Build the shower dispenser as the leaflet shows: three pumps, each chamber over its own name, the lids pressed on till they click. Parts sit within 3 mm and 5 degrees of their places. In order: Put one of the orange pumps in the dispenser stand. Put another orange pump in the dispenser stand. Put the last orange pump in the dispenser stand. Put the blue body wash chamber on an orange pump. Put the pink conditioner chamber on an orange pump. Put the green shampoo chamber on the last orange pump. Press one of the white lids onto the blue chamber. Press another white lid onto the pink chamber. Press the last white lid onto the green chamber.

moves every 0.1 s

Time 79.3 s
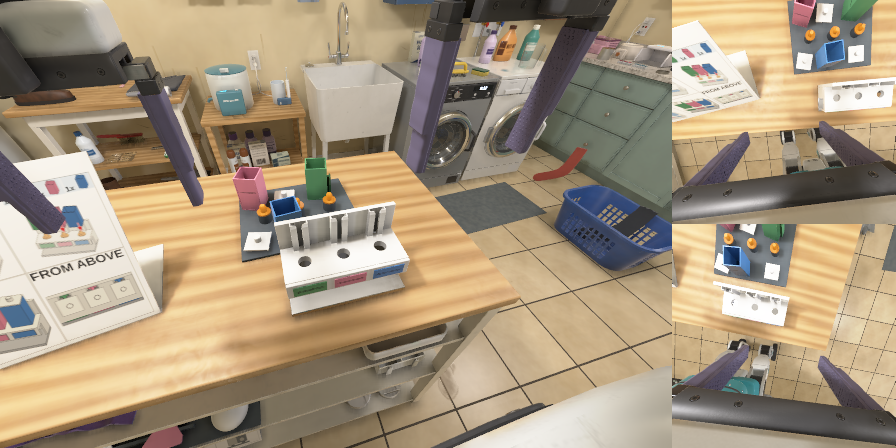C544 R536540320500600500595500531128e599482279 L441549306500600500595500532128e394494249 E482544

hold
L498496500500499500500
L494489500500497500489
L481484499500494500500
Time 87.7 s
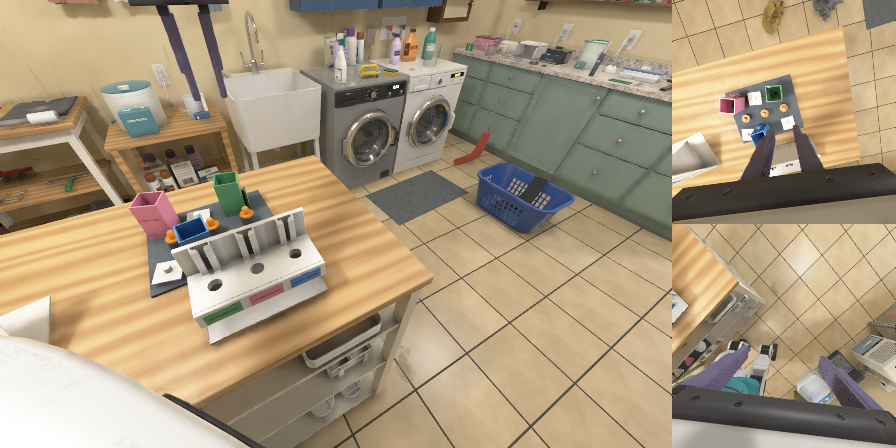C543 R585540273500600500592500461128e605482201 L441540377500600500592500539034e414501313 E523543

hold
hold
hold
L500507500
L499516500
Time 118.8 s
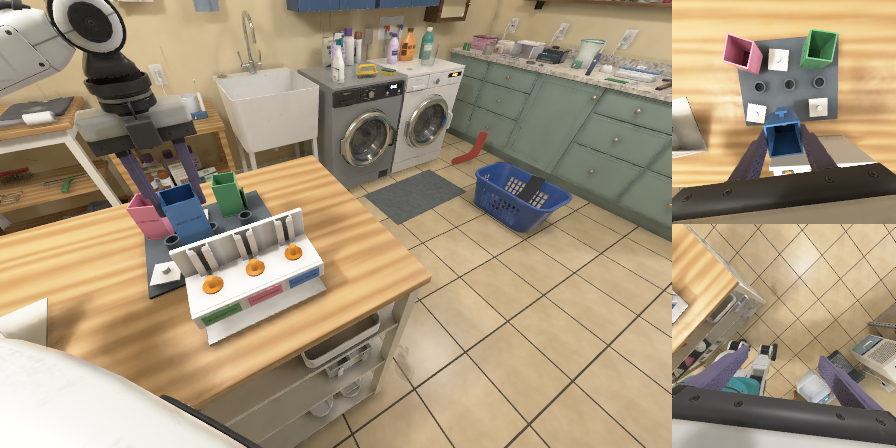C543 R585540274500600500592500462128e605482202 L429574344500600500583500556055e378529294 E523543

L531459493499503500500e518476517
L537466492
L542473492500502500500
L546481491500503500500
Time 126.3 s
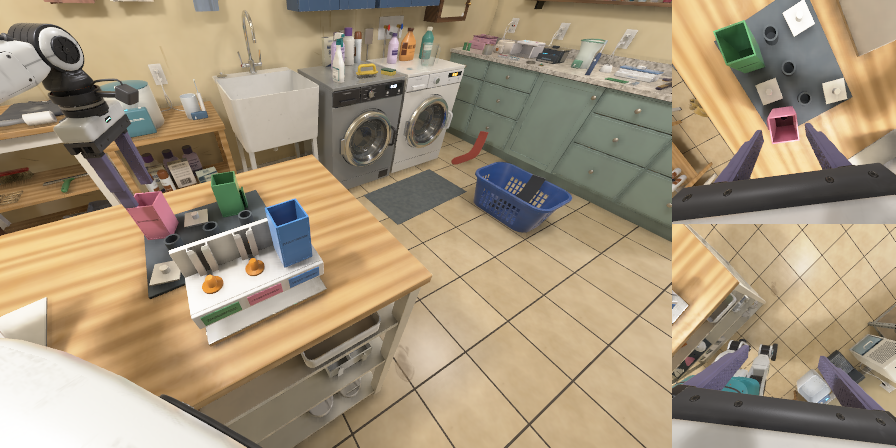C543 R585540274500600500592500462128e605482202 L389587368500600500517500401077e378533295 E523543

L500511500
L500519500
L501523501
L500519501
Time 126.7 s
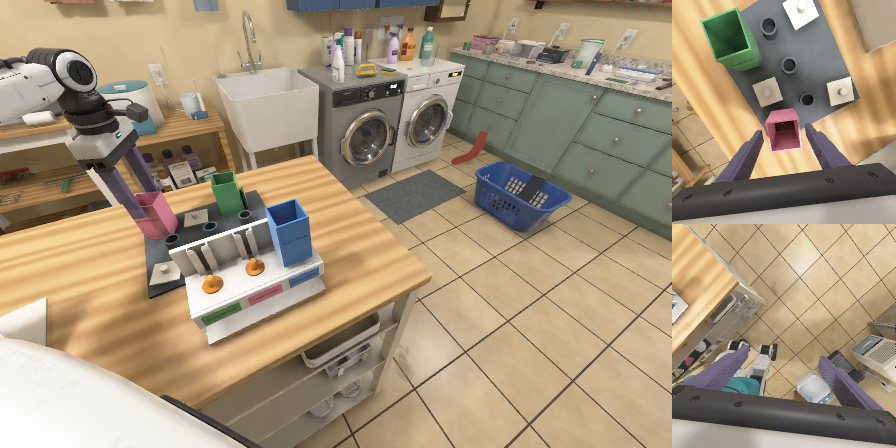C543 R585540274500600500592500462128e605482202 L390596368500600500517500401077e377534295 E523543

L500512500
hold
L500501500
hold
L500500500500501500467
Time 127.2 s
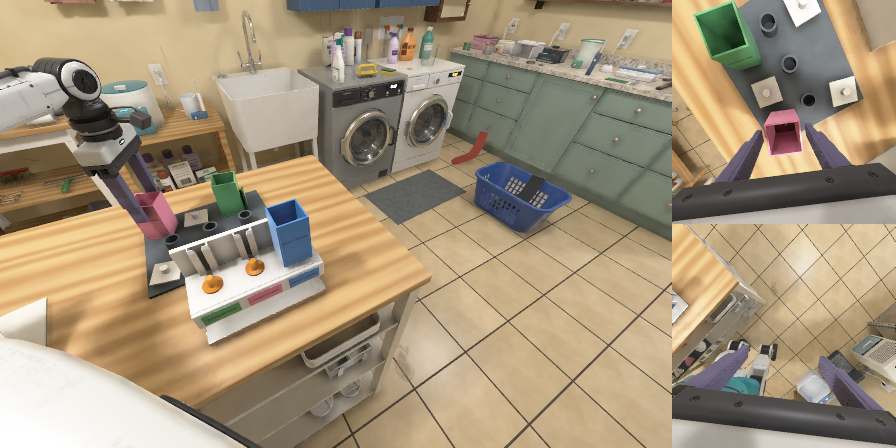C543 R585540274500600500592500462128e605482202 L390598368500600500517500401077e377535294 E523543

hold
L500500500500500500500
hold
hold
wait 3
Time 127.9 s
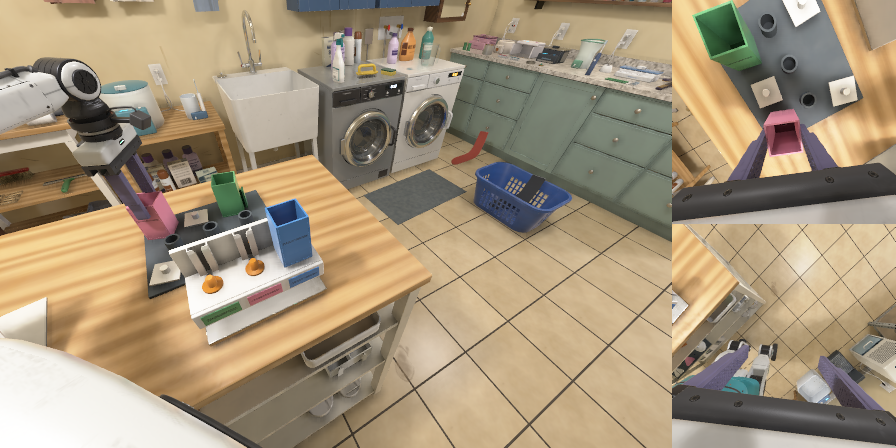C543 R585540274500600500592500462128e605482202 L389598368500600500516500401055e377535295 E523543

L500491500
L501479500500499500500
L503464499500498500500
L506452496500497500500
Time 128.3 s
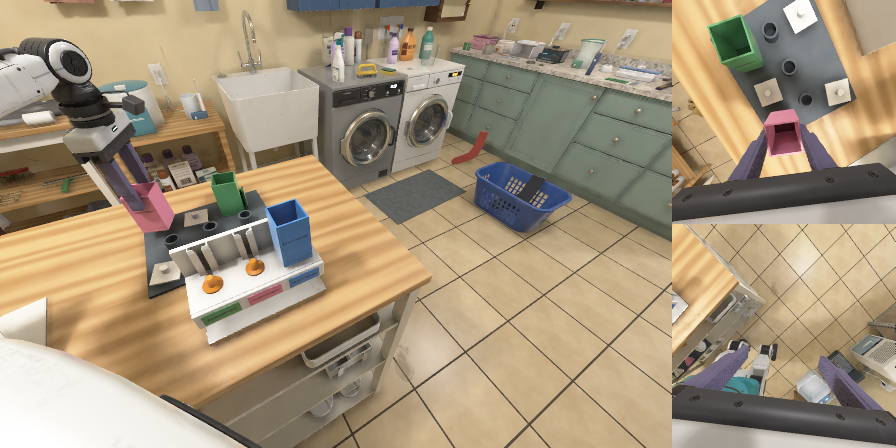C543 R585540274500600500592500462128e605482202 L390589368500600500518500402055e377533295 E523543

L512448492500496500500e504486504
L518450489500495500500
L525455485499495500500
L531460481499495500500e504487502
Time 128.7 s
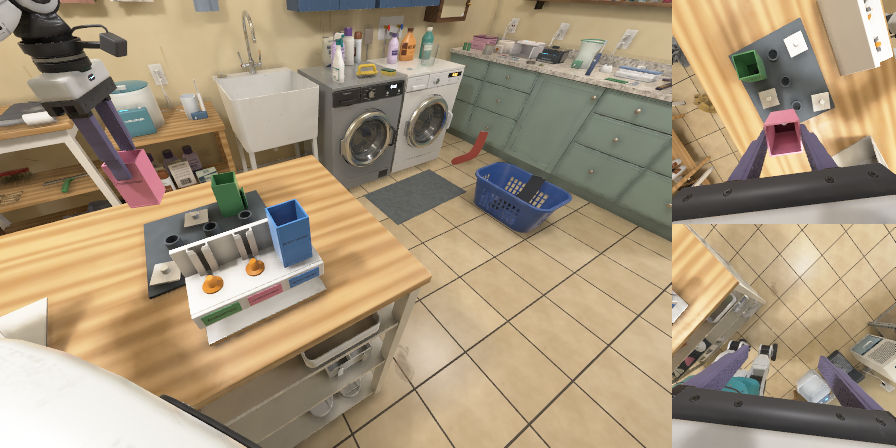C543 R585540274500600500592500462128e605482202 L398567363500600501525501403055e379528296 E523543

L536465479500495500500e503480499
L540471476499495500500e503477496
L542477473499495499500e503479496
L544482472499495499500e504483498
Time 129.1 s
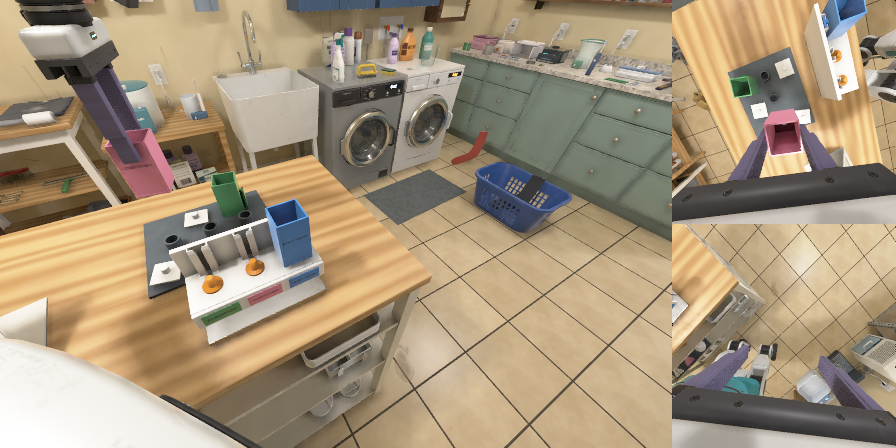C543 R585540274500600500592500461128e605482202 L412555355499600501531501405055e380520295 E523543

L546487472499495499500e506486502
L547490472499495499500e508487504
L548493472499495499500e510486505
L548496471499495499500e512485506
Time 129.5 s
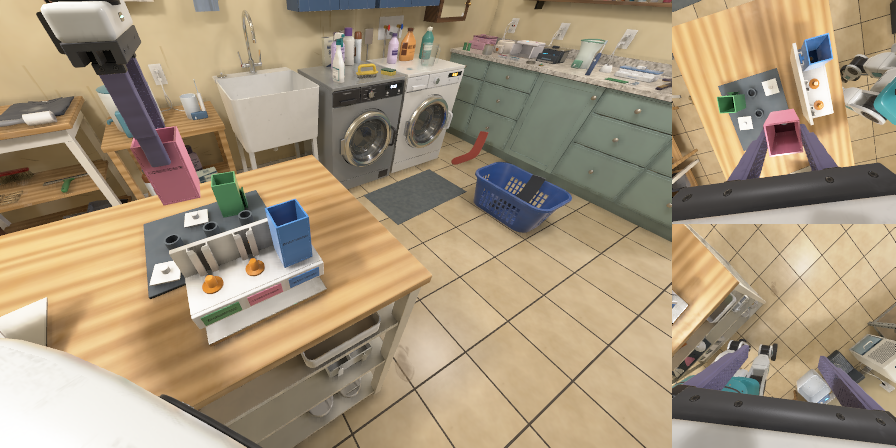C543 R585540274500600500592500461128e605482202 L435549341499600501540501408055e383513296 E523543

L548498470499495499500e513483506
L548500471499496499500e516482507
L544503474499496499500e516484507
L537508478499497499500e515487506
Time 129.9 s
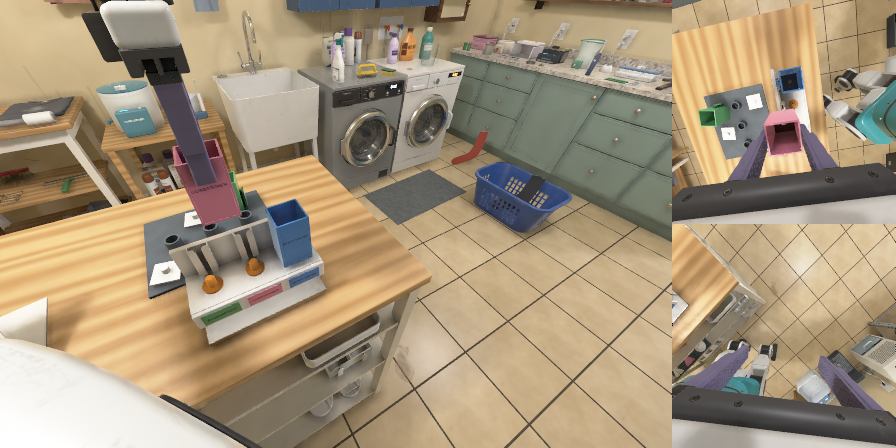C543 R585540274500600500592500462128e605482202 L455549328499600501546501411055e390505299 E523543

L524516486500498499500
L511524493500498499500
L503526498
L500523500
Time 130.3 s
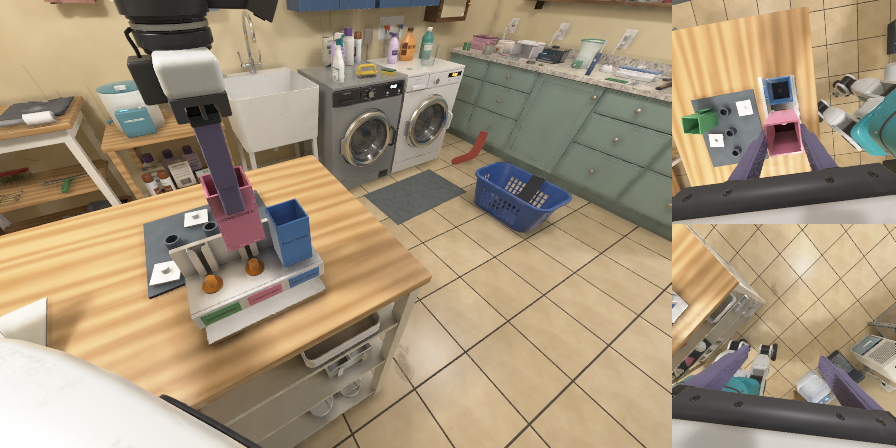C543 R585540274500600500592500462128e605482202 L461556324499600501549501413055e392506301 E523543

L500514500
L501505500
hold
hold
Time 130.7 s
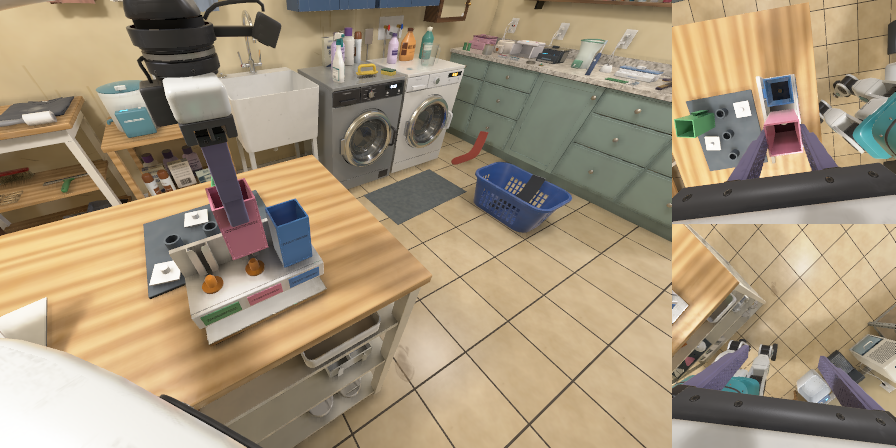C543 R585540274500600500592500462128e605482202 L461561324500600500549500413055e391508301 E523543

hold
L500503500499500499500
L499506500
L499508500
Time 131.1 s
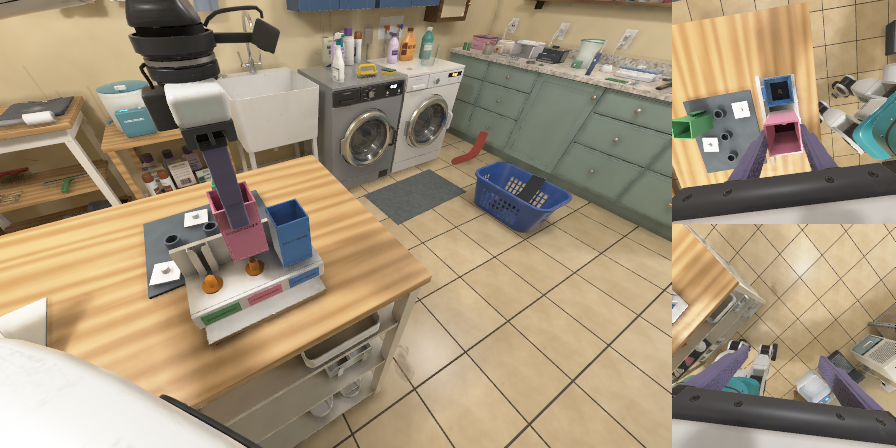C543 R585540274500600500592500462128e605482202 L461563324501600499549499413055e390509301 E523543

L500508500
L500509500
L500512500
L500516500
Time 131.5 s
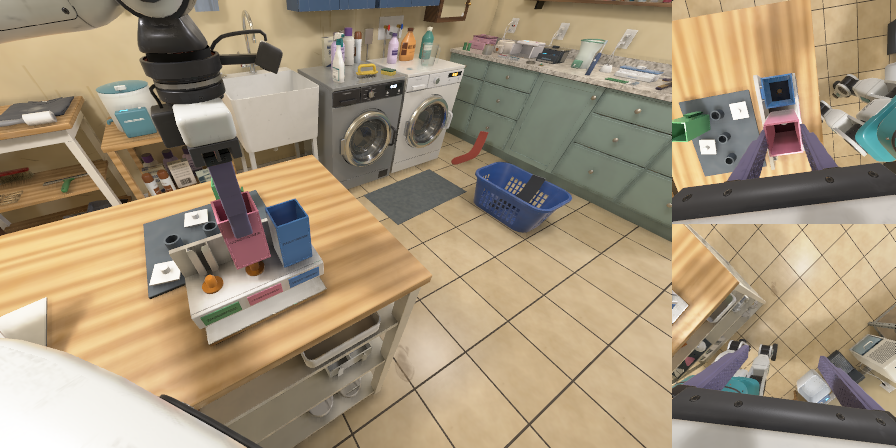C543 R585540274500600500592500462128e605482202 L461568325501600500549499413055e390510302 E523543

L500519500e500503501
L500518500
L500514499500500500500
L500512499
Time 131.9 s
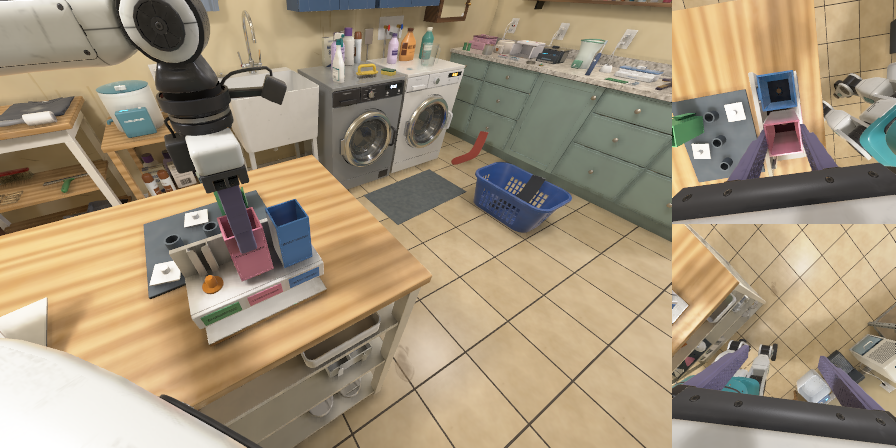C543 R585540274500600500592500462128e605482202 L461575324500600499549499413055e389513302 E523543

L500509500
L500505500
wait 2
L500500500500500500513
hold
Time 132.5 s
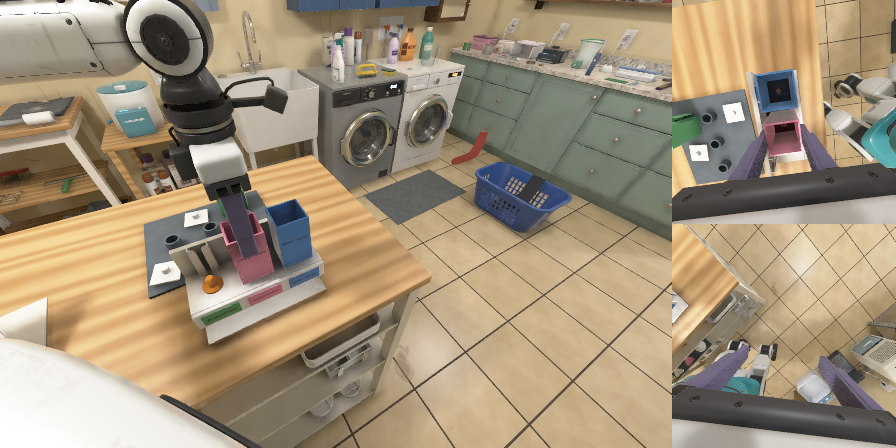C543 R585540274500600500592500462128e605482202 L461578324500600499549499413055e389513302 E523543

hold
hold
hold
hold
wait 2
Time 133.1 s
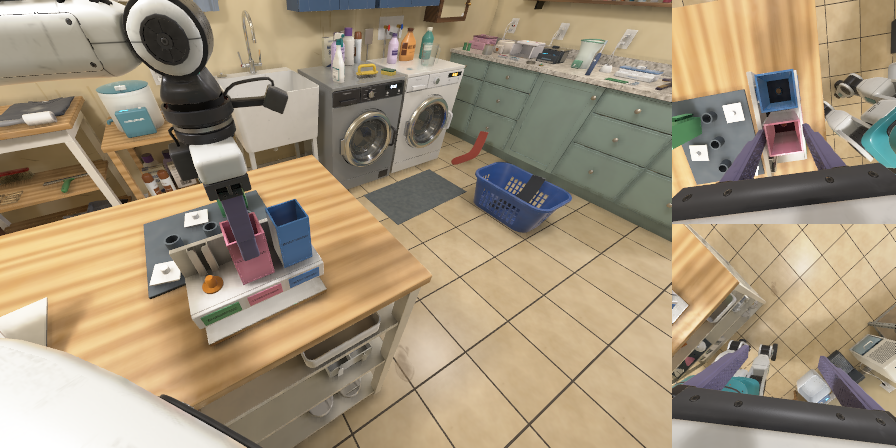C543 R585540274500600500592500462128e605482202 L461578324501600499549499413068e389513302 E523543

L500492501
L500483501
L499477502500502500500
L497476506500506500500
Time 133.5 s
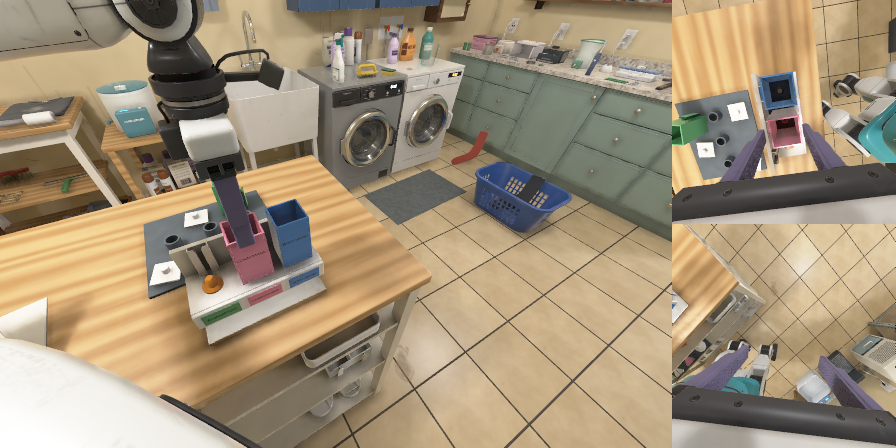C543 R585540274500600500592500462128e605482202 L461570325501600499547499412068e389512302 E523543

L492481515500511500500
L487489525500516500500e500499499
L485495529500517500500
L485498528500518500500
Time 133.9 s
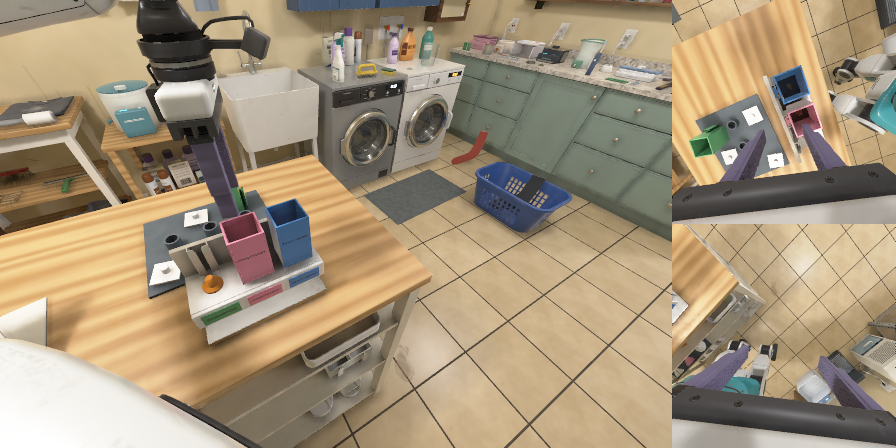C543 R585540274500600500592500462128e605482202 L455565336501600499524499403068e389511302 E523543

L486500527501518500500
L487501526501518501503
L487501525501518501500
L487501525501518500505
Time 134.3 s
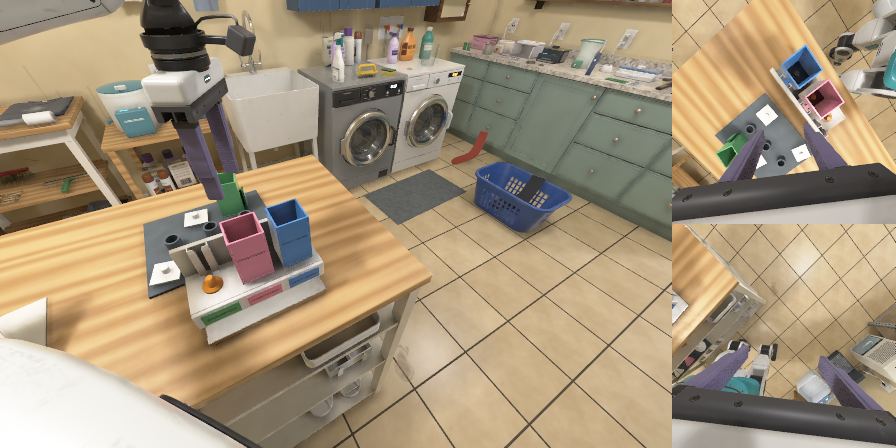C543 R585540274500600500592500462128e605482202 L449565347500600499497499400073e390513304 E523543

L488501524501518500500
L488501524501518500500
L488502524501518500500e505498504
L488503524501517500503
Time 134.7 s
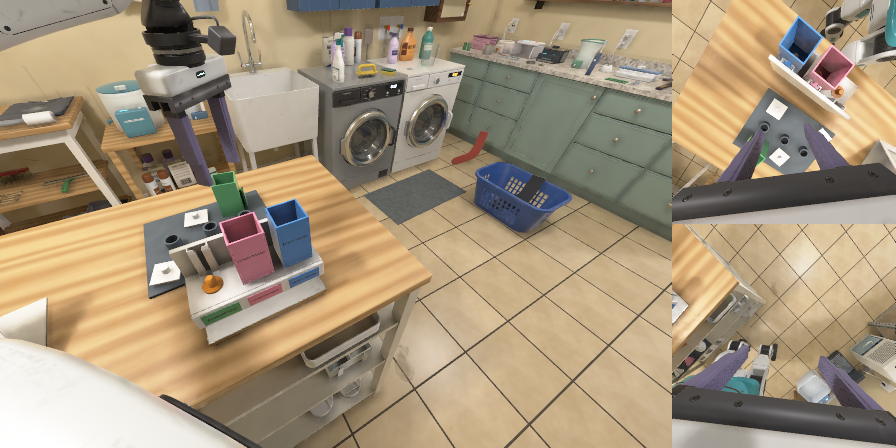C543 R585540274500600500592500462128e605482202 L444566358501600499469499405076e392514305 E523543

L488503524501517500500
L488503523500518500500
L488504523501518500500
L488505524501518500500
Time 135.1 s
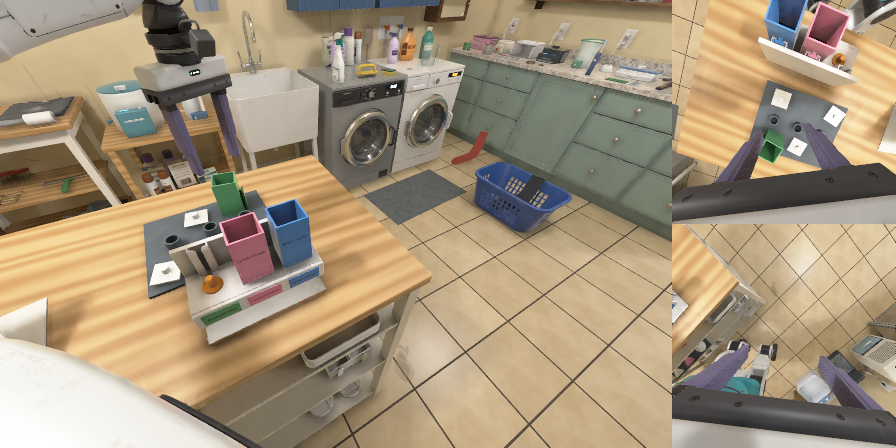C543 R585540274500600500592500462128e605482202 L438568368501600499445500417076e395515308 E523543

L488505524501518500500
L488506524501518500503
L488509524501518501500
L487511524501518501500
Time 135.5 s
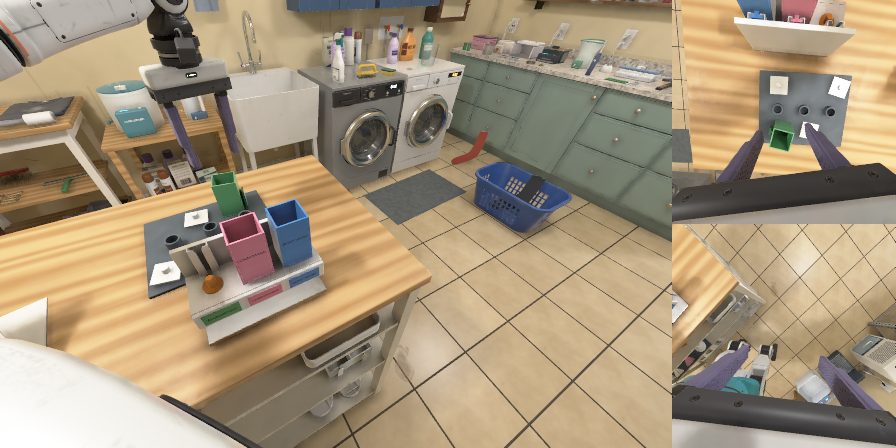C543 R585540274500600500592500462128e605482202 L433571378500600499426500433076e400516312 E523543

L488513524501518500500e513502509
L488517523501518500500
L490522519501518500500
L492527515501517500500
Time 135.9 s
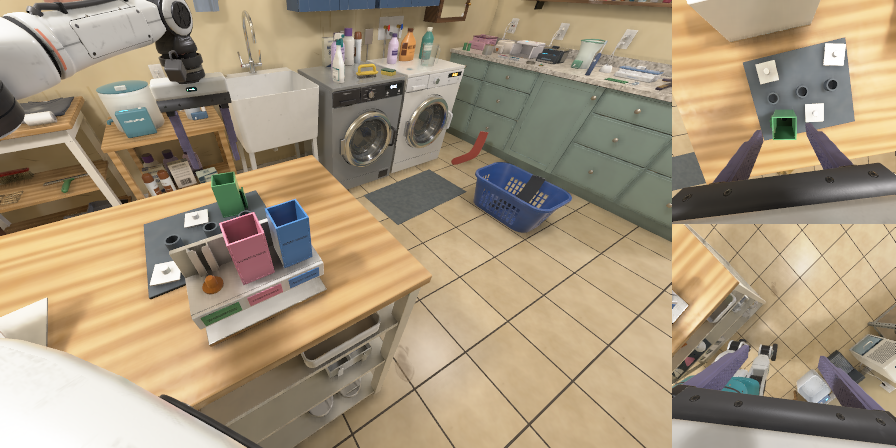C543 R585540274500600500592500462128e605482202 L428580388500600499409500459079e406519317 E523543

L496525509501512500500
L499520503500508500500
L500511500
L500504500
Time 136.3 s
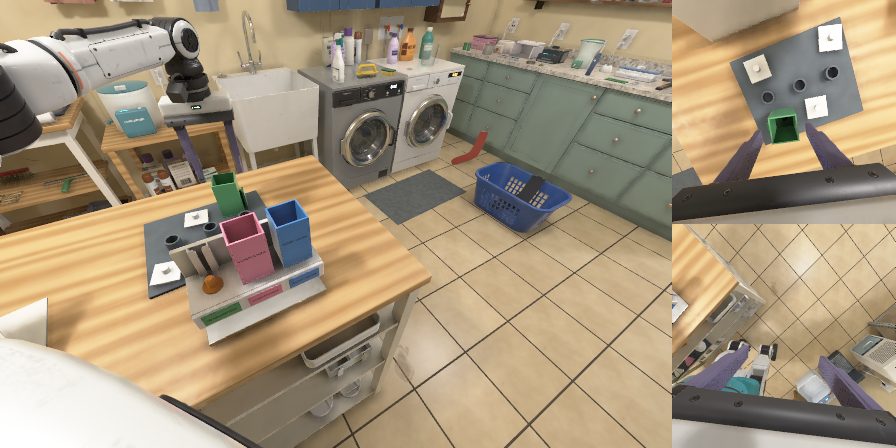C543 R585540274500600500592500462128e605482202 L427587390500600499405500468079e406523318 E523543

hold
L500500500
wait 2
L500505500501500500500
L500512500
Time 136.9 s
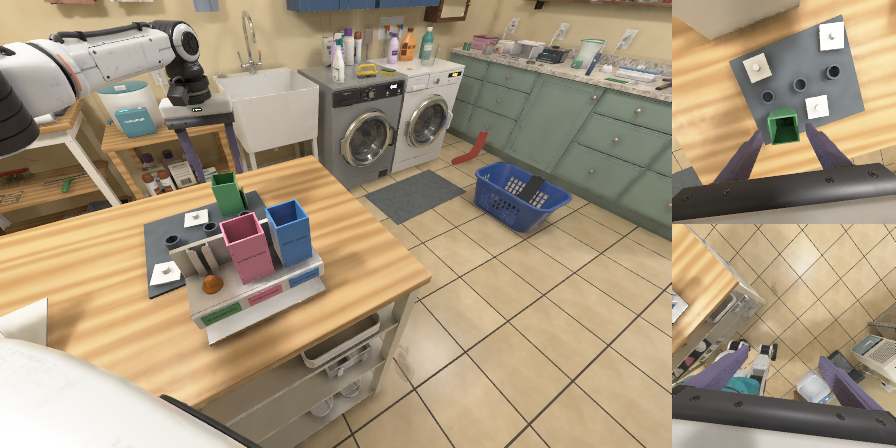C543 R585540274500600500592500462128e605482202 L427589390500600500405500468079e406524318 E523543

L500519500500500501500
L500523501
L500520501
L500513500e499502499
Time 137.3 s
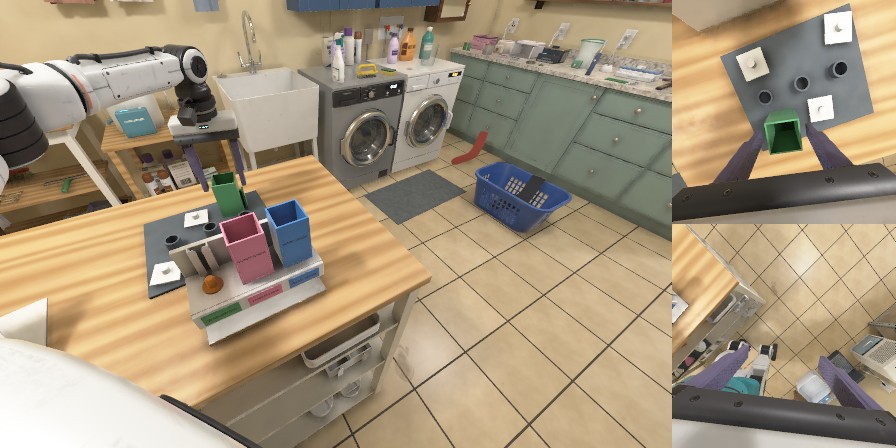C543 R585540274500600500592500462128e605482202 L427598390499600500405499468079e405527318 E523543

hold
hold
L500500500
L500501500500500500465
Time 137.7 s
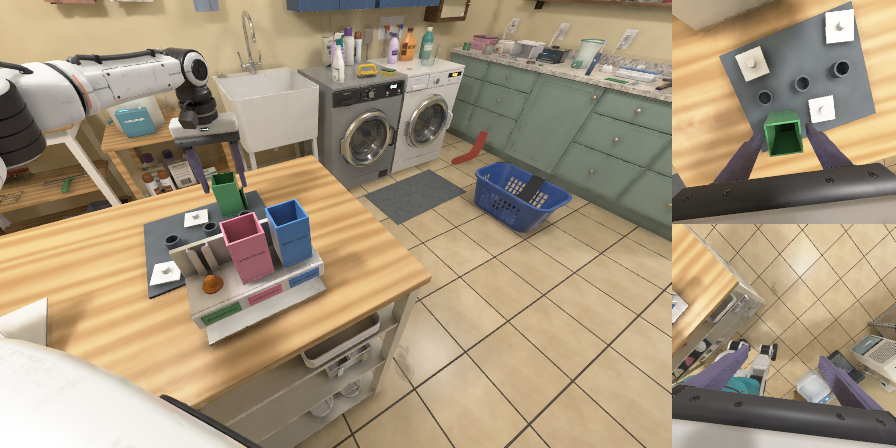C543 R585540274500600500592500462128e605482202 L427598390499600500405500468079e405527318 E523543

hold
hold
hold
hold
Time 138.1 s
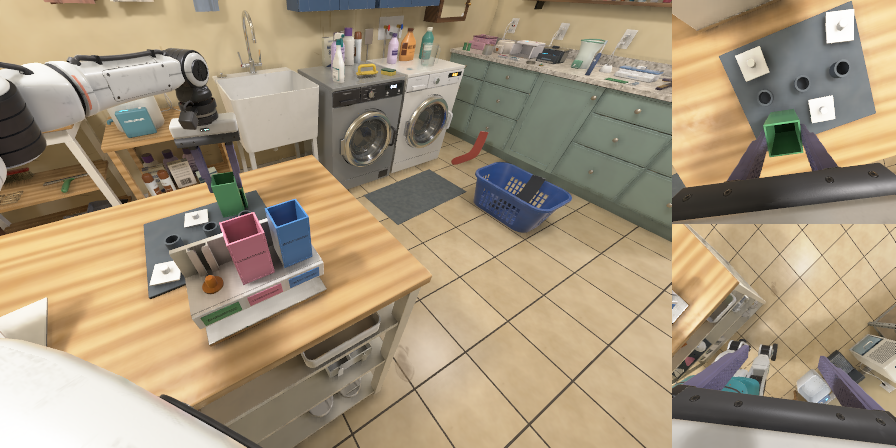C543 R585540274500600500592500462128e605482202 L427598390499600500405500468055e405527318 E523543

hold
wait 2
L500491500500499500500
L500480500500497500500
L501468498500491500500
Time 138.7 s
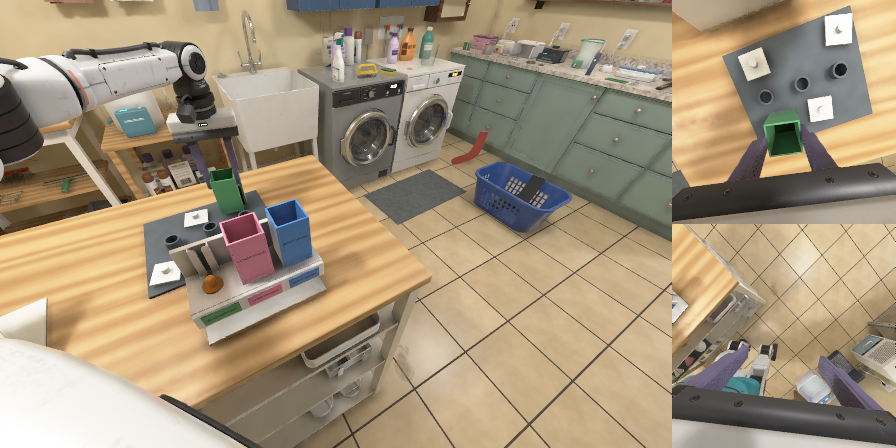C543 R585540274500600500592500462128e605482202 L427596390500600500406500467055e405525318 E523543

L501459495500485500500
L502457492500483500500e498481493
L503460489500482500500e497481493
L504463485500482500500e495484493
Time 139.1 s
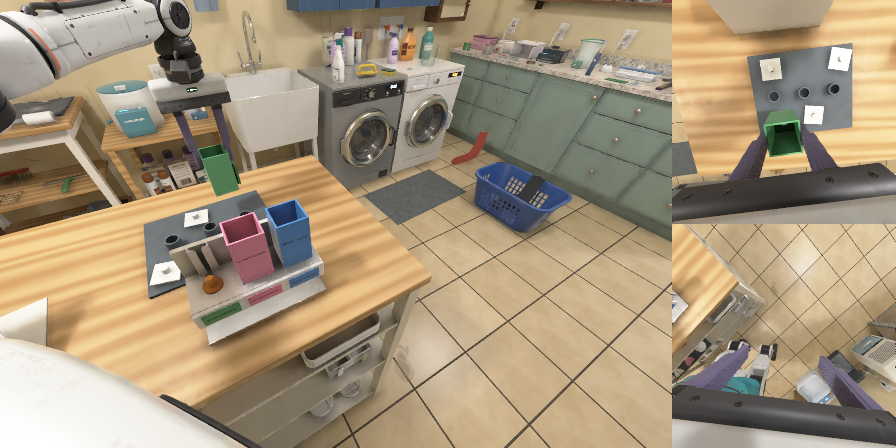C543 R585540274500600500592500462128e605482202 L428576387500600501417500443055e404518316 E523543

L504467482499482500500e493488491
L505470478499482500500e490489489
L506473476499482500500e488490487
L506476474500482500500e487492488
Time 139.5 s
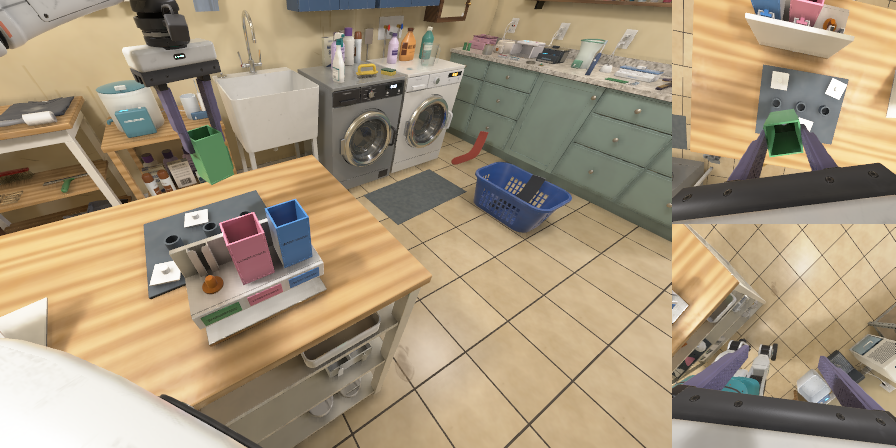C543 R585540274500600500592500462128e605482202 L430563377499600501436500423055e400513311 E523543

L506479472499481499500e487494488
L507482471499481499500
L507485470499482500500
L508487468499482500500
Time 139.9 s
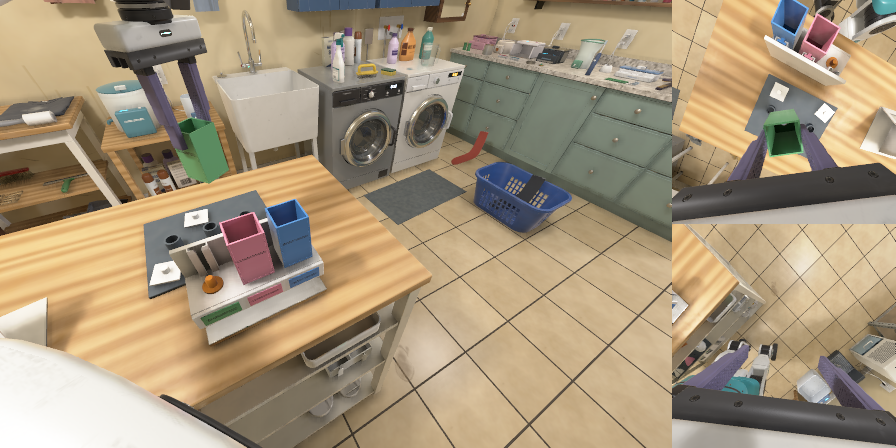C543 R585540274500600500592500462128e605482202 L433555366500600501458501409055e393511305 E523543

L508489467499482500500
L508491467499482500500
L508493466499482499500
L508494466499482499500e489500489
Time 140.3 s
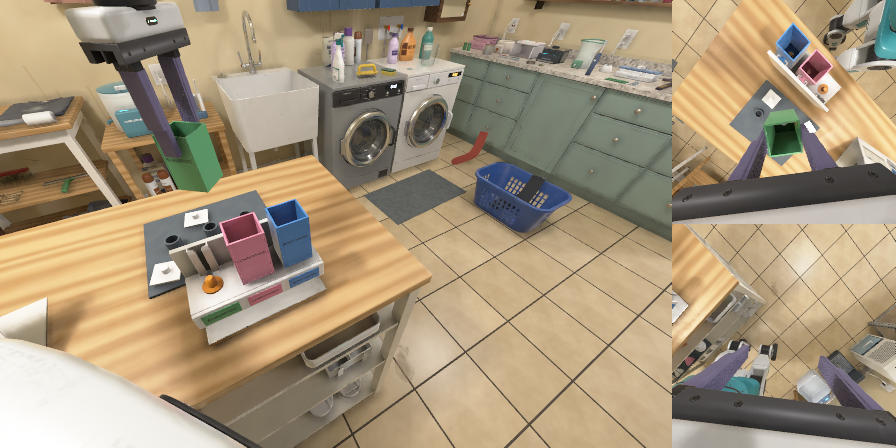C543 R585540274500600500592500462128e605482202 L437550350500600501488501401055e388512300 E523543

L509495465499482500500e491498489
L509497464499481500500
L509498463499481500500
L509499462499482499500
